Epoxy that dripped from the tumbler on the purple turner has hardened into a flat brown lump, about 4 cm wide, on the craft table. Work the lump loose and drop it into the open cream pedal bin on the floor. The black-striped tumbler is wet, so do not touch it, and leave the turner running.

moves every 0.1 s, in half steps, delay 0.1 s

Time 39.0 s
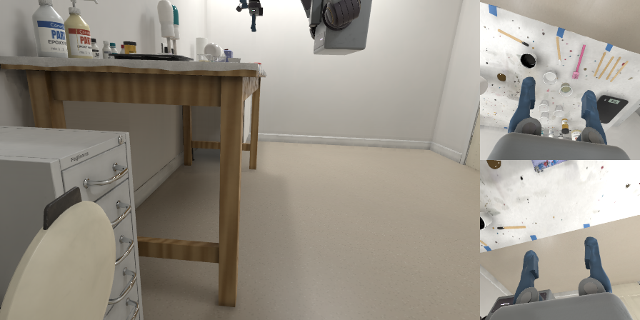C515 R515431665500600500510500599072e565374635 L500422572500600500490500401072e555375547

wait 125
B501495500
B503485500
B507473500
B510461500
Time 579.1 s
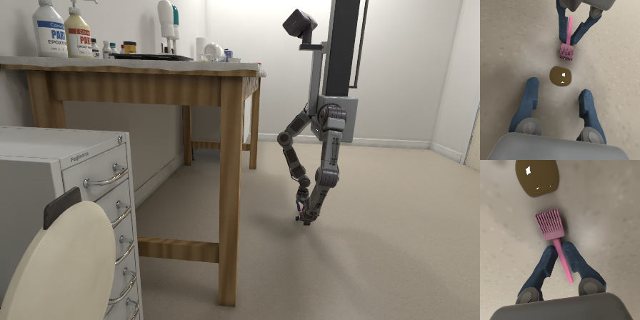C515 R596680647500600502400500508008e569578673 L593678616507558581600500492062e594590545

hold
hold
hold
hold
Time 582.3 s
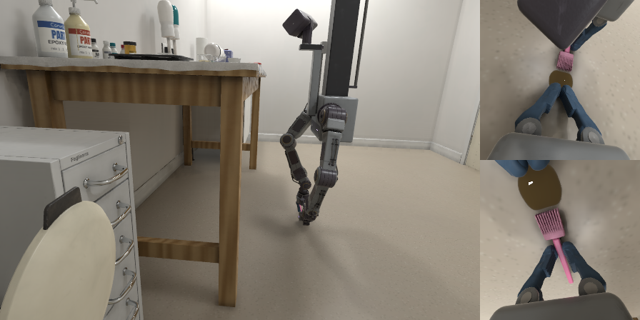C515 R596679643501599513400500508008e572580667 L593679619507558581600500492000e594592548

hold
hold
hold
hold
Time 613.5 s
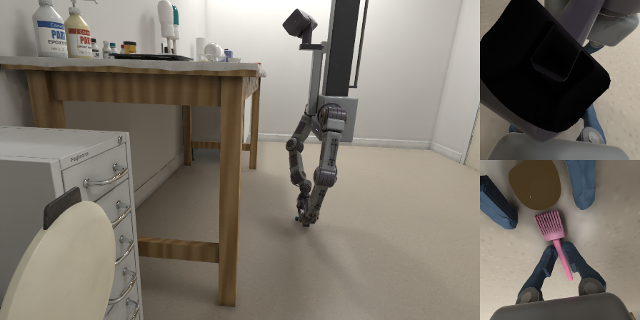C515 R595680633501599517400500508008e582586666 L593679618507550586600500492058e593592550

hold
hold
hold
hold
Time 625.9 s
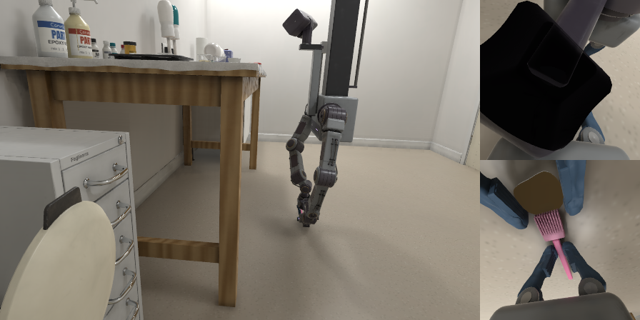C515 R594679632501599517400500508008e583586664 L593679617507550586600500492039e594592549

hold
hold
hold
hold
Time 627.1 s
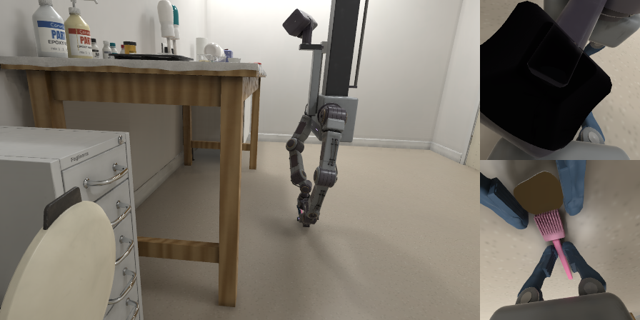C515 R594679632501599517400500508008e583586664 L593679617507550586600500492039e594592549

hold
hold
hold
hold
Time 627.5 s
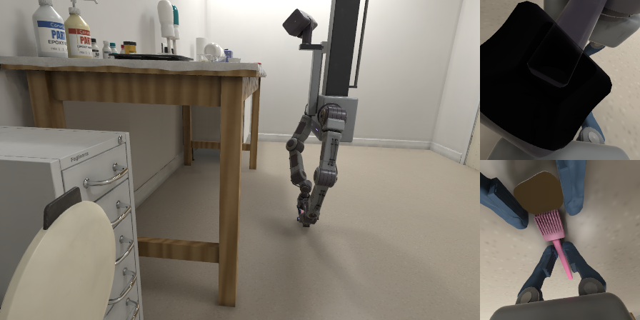C515 R594679632501599517400500508008e583586664 L593679617507550586600500492039e594592549

hold
hold
hold
hold
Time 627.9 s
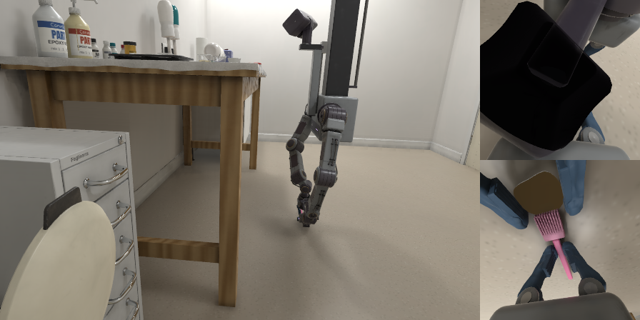C515 R594679632501599517400500508008e583586664 L593679617507550586600500492039e594592549

hold
hold
hold
hold
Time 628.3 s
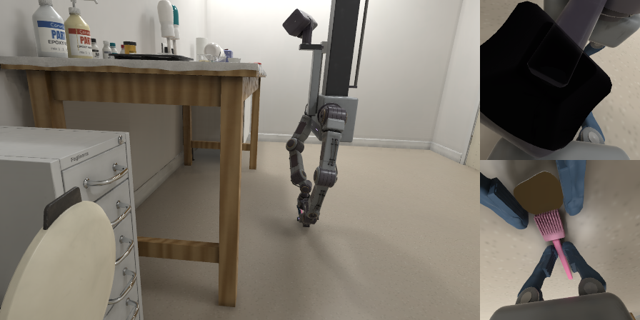C515 R594679632501599517400500508008e583586664 L593679617507550586600500492039e594592549

hold
hold
hold
hold
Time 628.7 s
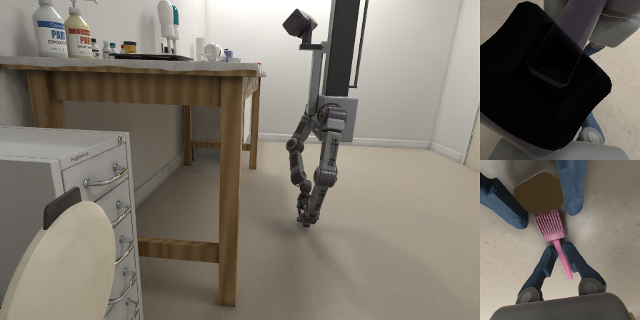C515 R594679632501599517400500508008e583586664 L593679617507550586600500492039e594592549

hold
hold
hold
hold
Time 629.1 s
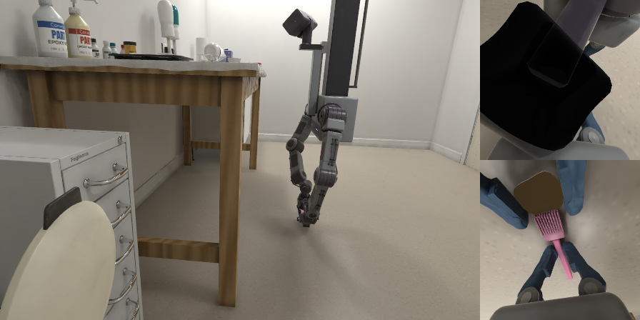C515 R594679632501599517400500508008e583586664 L593679617507550586600500492039e594592549

hold
hold
hold
hold
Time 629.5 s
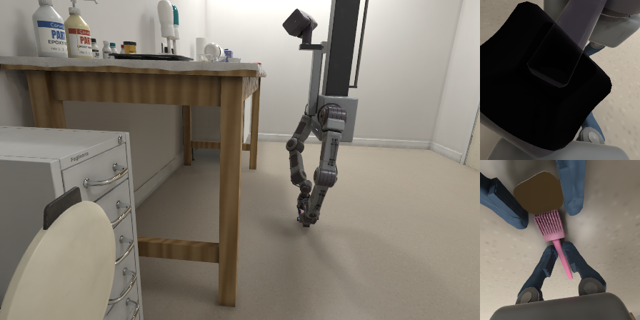C515 R594679632501599517400500508008e583586664 L593679617507550586600500492039e594592549

L500502500500500500513
hold
hold
hold
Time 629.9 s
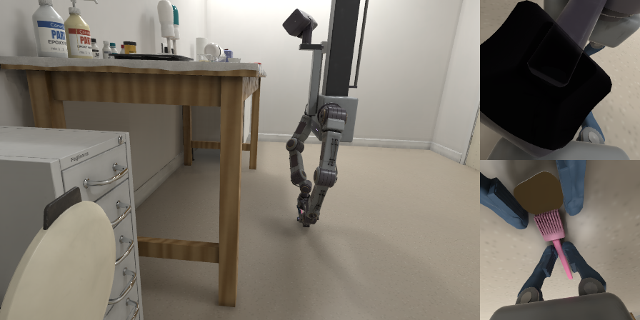C515 R594679632501599517400500508008e583586664 L593679617507550586600500492040e593592550

hold
hold
hold
L504500500
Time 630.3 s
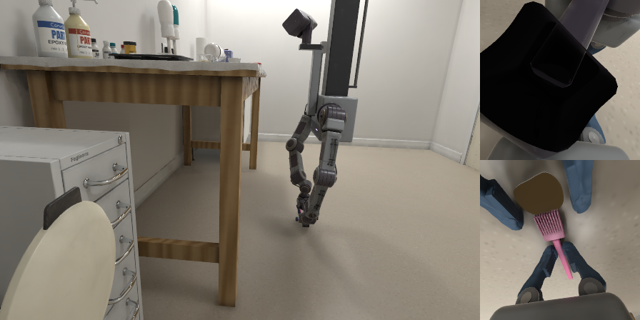C515 R594679632501599517400500508008e583586664 L592679617507550586600500492051e593592550

R504502502
hold
R501502503
hold
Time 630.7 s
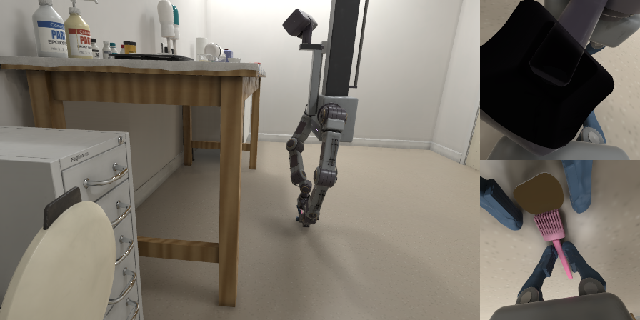C515 R595679632501599517400500508008e583586664 L593679617507550586600500492052e593592550

hold
R501502503 L500500500
Re505506504
R501502503
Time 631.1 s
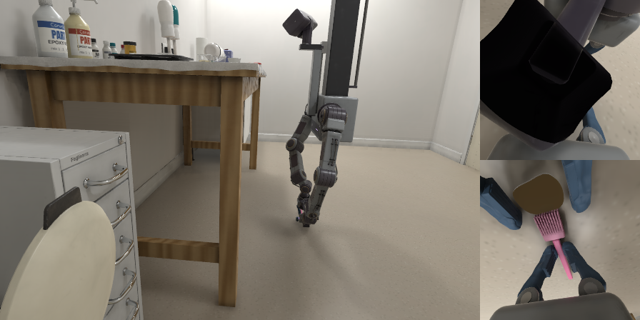C515 R594680632501599517400500508008e582586665 L593679617507550586600500492052e593592550

hold
hold
hold
hold
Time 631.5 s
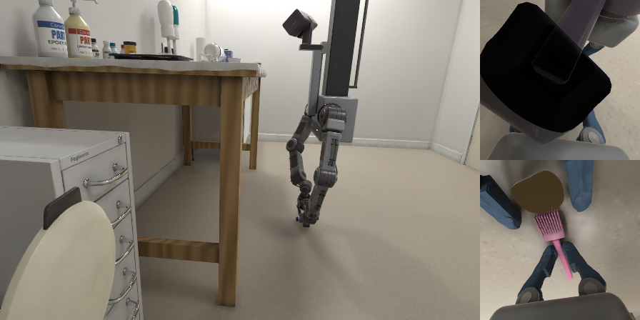C515 R595680632501599517400500508008e583586665 L593679617507550586600500492052e593592549

hold
hold
hold
hold
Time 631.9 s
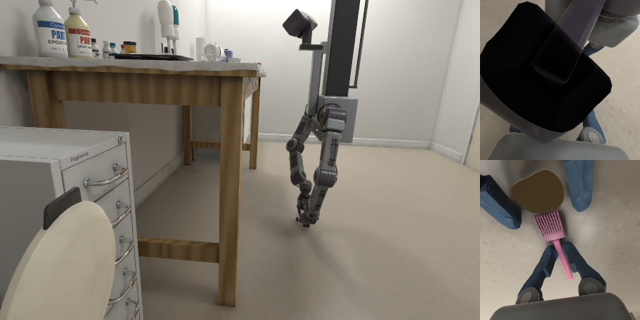C515 R595680632501599517400500508008e583586665 L593679617507550586600500492052e593592549

hold
hold
hold
hold
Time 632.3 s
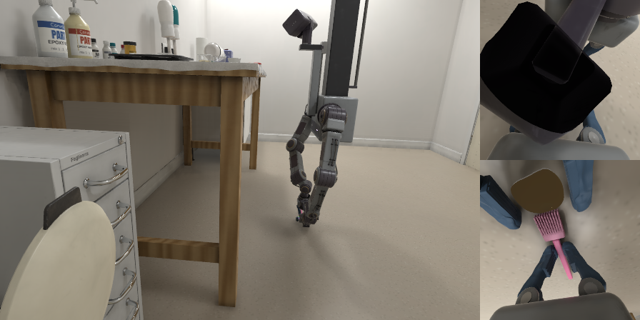C515 R595680632501599517400500508008e583586665 L593679617507550586600500492052e593592549

hold
hold
hold
hold
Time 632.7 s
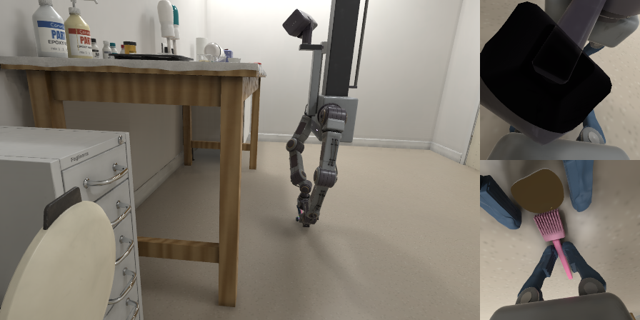C515 R595680632501599517400500508008e583586665 L593679617507550586600500492052e593592549

hold
hold
hold
hold
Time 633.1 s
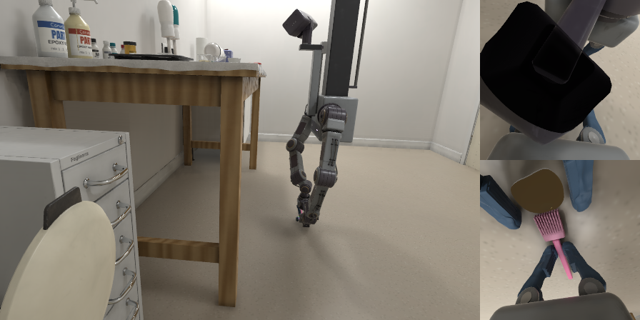C515 R595680632501599517400500508008e583586665 L593679617507550586600500492052e593592549

hold
hold
hold
hold
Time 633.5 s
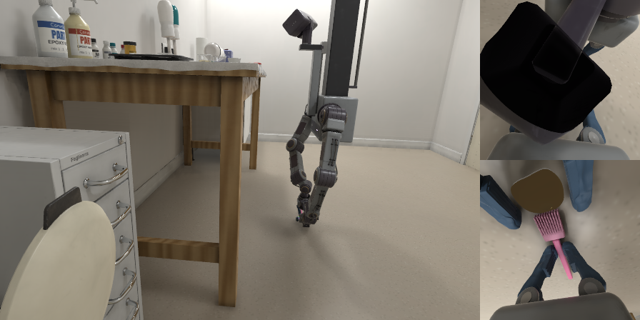C515 R595680632501599517400500508008e583586665 L593679617507550586600500492052e593592549

hold
hold
hold
hold
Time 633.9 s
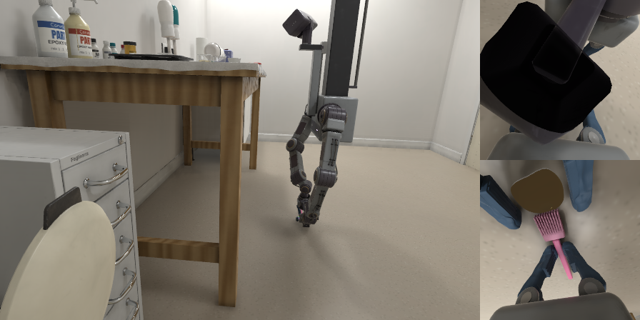C515 R595680632501599517400500508008e583586665 L593679617507550586600500492052e593592549

hold
hold
hold
hold
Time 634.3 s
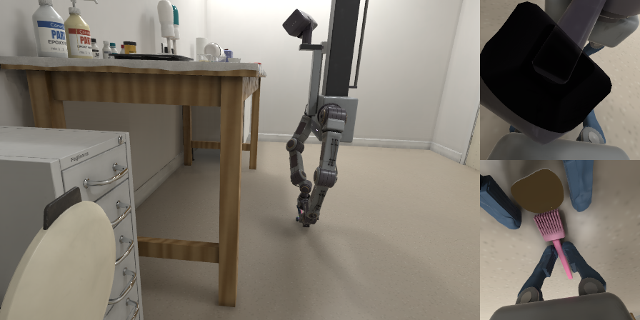C515 R595680632501599517400500508008e583586665 L593679617507550586600500492052e593592549

hold
hold
hold
hold
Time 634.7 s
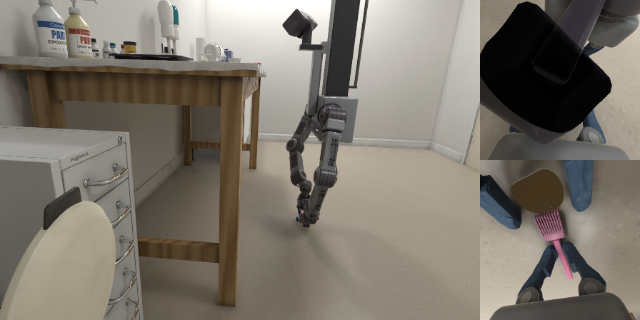C515 R595680632501599517400500508008e583586665 L593679617507550586600500492052e593592549

hold
hold
hold
hold
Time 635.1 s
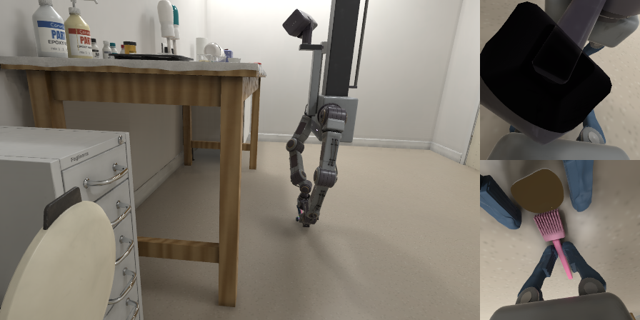C515 R595680632501599517400500508008e583586665 L593679617507550586600500492052e593592549

hold
hold
hold
hold
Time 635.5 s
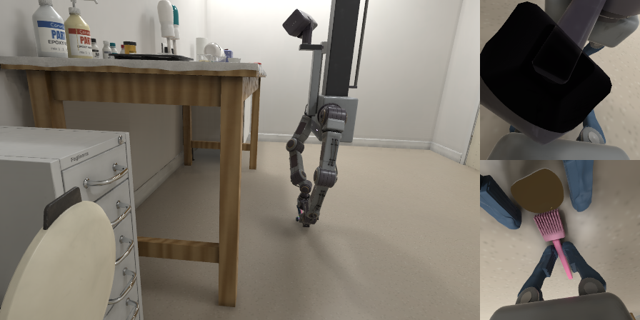C515 R595680632501599517400500508008e583586665 L593679617507550586600500492052e593592549

hold
hold
hold
hold
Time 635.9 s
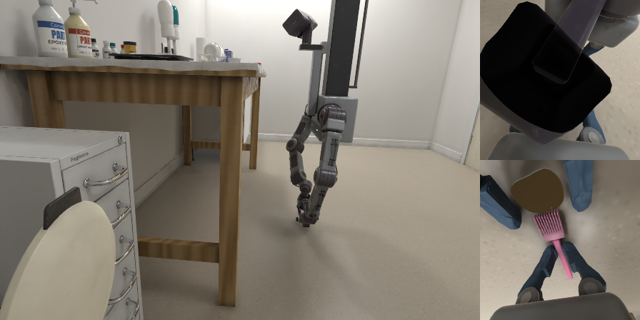C515 R595680632501599517400500508008e583586665 L593679617507550586600500492052e593592549

hold
hold
hold
hold
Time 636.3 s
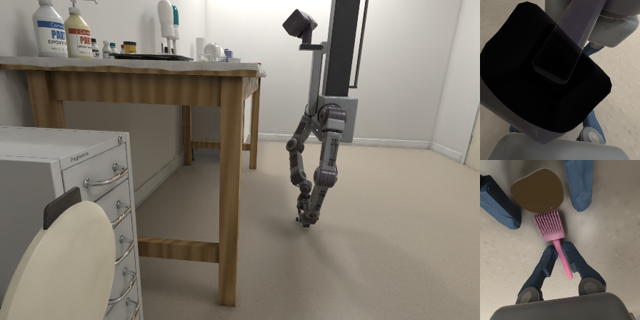C515 R595680632501599517400500508008e583586665 L593679617507550586600500492052e593592549

hold
hold
hold
hold
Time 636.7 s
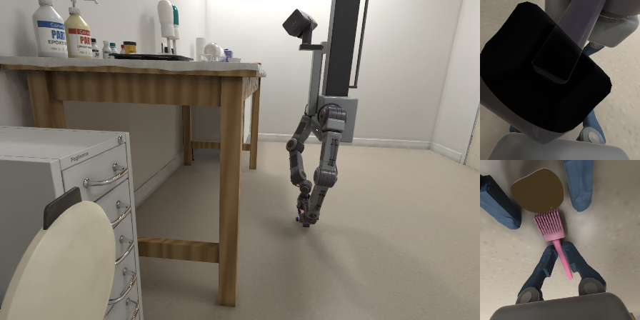C515 R595680632501599517400500508008e583586665 L593679617507550586600500492052e593592549

hold
hold
hold
hold
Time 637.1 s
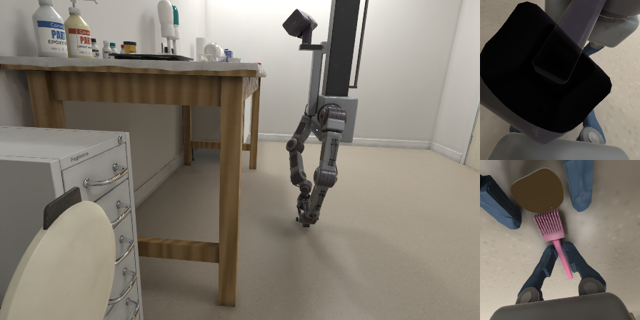C515 R595680632501599517400500508008e583586665 L593679617507550586600500492052e593592549

hold
hold
hold
hold
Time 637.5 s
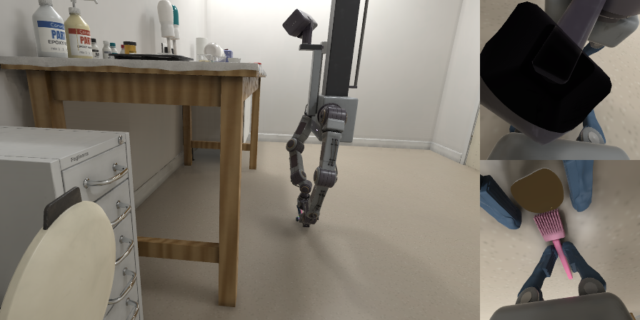C515 R595680632501599517400500508008e583586665 L593679617507550586600500492052e593592549

hold
hold
L500500496
L499498493
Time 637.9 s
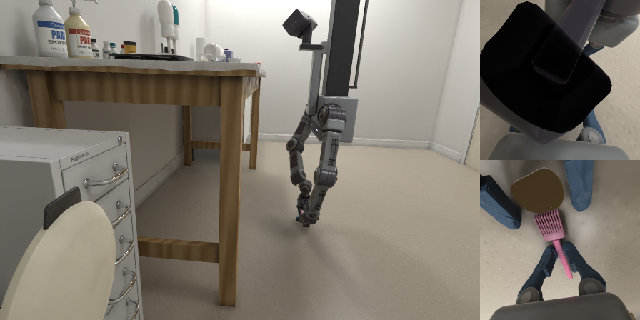C515 R595680632501599517400500508008e583586665 L593679617507550586600500492052e593592549

L499500493
hold
hold
hold
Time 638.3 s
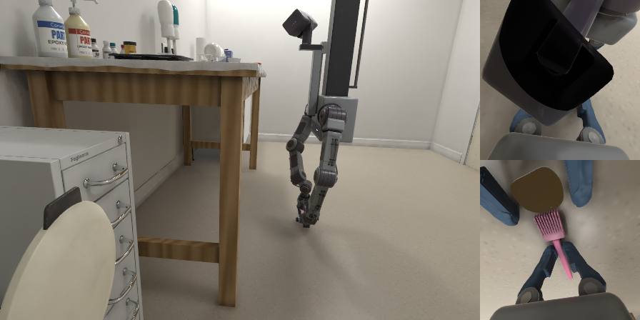C515 R595680632501599517400500508008e583586665 L593679616507550586600500492052e593592549

L500500500500500500487
hold
L500500500
hold
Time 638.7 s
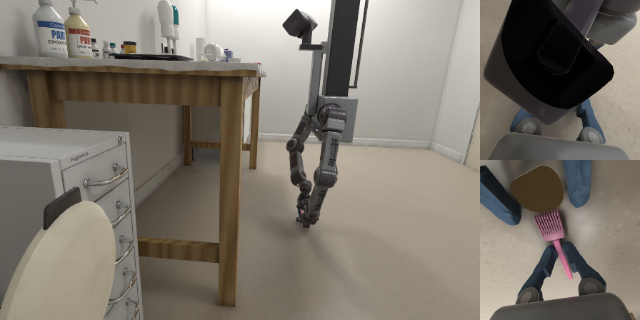C515 R595680632501599517400500508008e583586665 L593679616507550586600500492045e593592549

hold
L499500502500500500497
hold
hold
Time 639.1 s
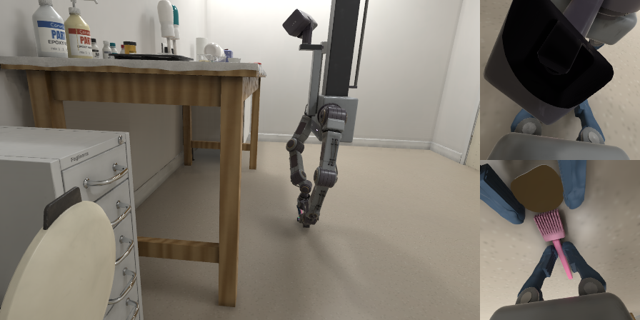C515 R595680632501599517400500508008e583586665 L593679616507550586600500492039e593592548

hold
hold
hold
hold
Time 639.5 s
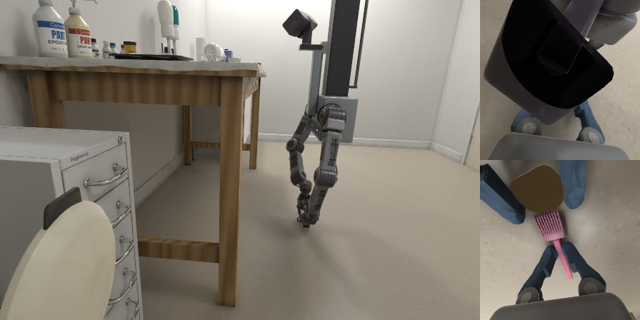C515 R595680632501599517400500508008e583586665 L593679616507550586600500492039e593592548

hold
hold
hold
hold
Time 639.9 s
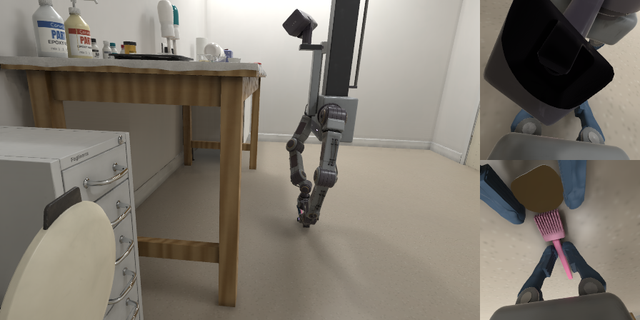C515 R595680632501599517400500508008e583586665 L593679616507550586600500492039e593592548

hold
hold
hold
hold
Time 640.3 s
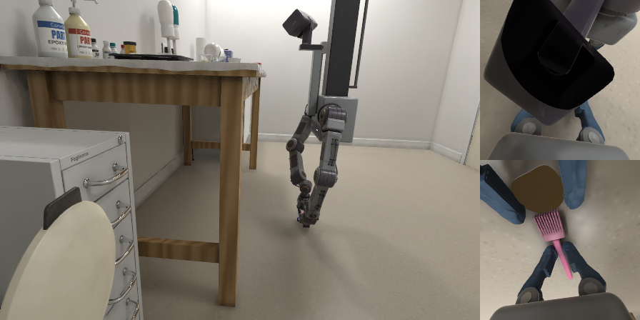C515 R595680632501599517400500508008e583586665 L593679616507550586600500492039e593592548

hold
hold
hold
hold
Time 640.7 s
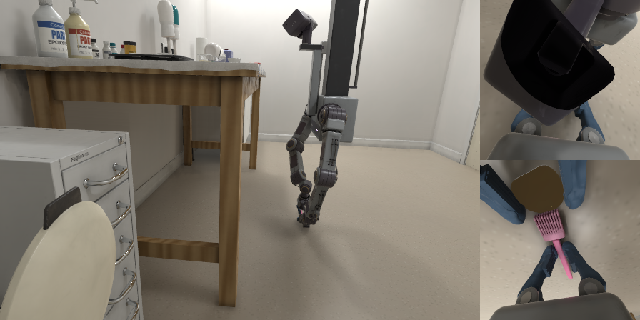C515 R595680632501599517400500508008e583586665 L593679616507550586600500492039e593592549

hold
hold
hold
hold
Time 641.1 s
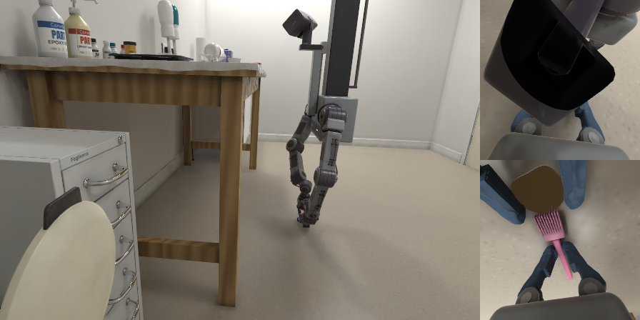C515 R595680632501599517400500508008e583586665 L593679616507550586600500492039e593592549

hold
hold
hold
hold
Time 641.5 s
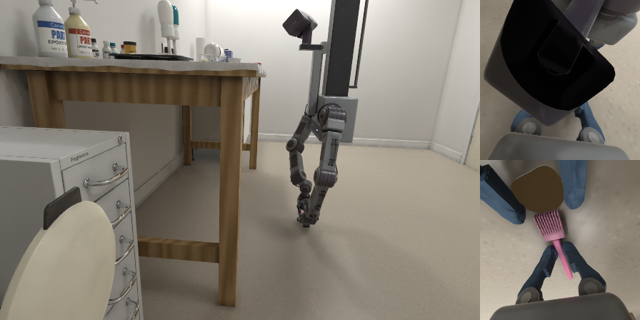C515 R595680632501599517400500508008e583586665 L593679616507550586600500492039e593592549

hold
hold
hold
hold
